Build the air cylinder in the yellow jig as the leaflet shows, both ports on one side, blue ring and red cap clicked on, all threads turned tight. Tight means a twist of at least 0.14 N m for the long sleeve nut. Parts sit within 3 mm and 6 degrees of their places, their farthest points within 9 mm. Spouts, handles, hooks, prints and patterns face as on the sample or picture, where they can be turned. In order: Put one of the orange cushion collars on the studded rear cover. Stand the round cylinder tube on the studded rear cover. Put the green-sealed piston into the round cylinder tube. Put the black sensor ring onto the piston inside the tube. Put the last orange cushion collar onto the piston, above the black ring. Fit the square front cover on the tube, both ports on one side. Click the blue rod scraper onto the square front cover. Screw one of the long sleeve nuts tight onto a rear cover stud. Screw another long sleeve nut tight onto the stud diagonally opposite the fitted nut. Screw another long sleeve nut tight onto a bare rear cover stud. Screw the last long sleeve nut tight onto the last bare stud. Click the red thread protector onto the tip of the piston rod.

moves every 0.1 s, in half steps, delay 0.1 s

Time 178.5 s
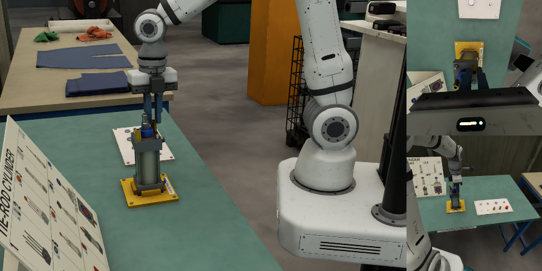C521 R474592509500600500598500520012e557489505

R500500502500620500500
R500500502500620500500
R500500502500620500500
R500500502500620498500
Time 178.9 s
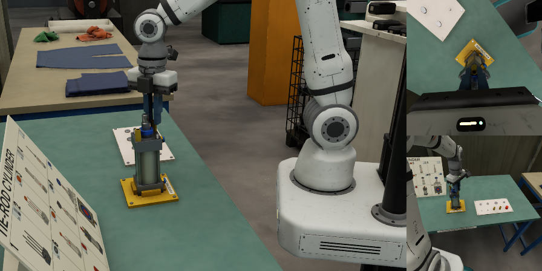C521 R474592509499600501582501442012e557489505

R500500502500620498500
R500500502500620498500
R500500502500620500500
R500500502500620500500
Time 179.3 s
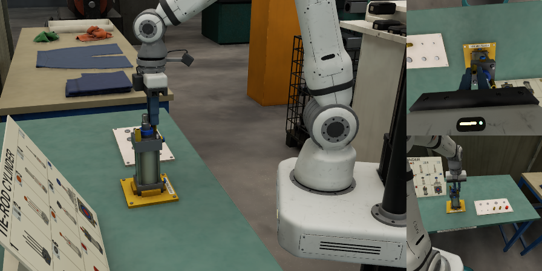C521 R474592509500600501513501401012e557489505

R500500502500620500500
R500500502498620500500
R500500502498620498500
R500500502500620498500
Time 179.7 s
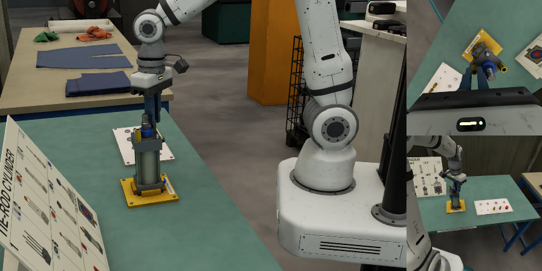C521 R474592509500600500437500423012e557489505

R500500502500620498500
R502500502500620500500
R502500502500620500500
R500500500500620498500
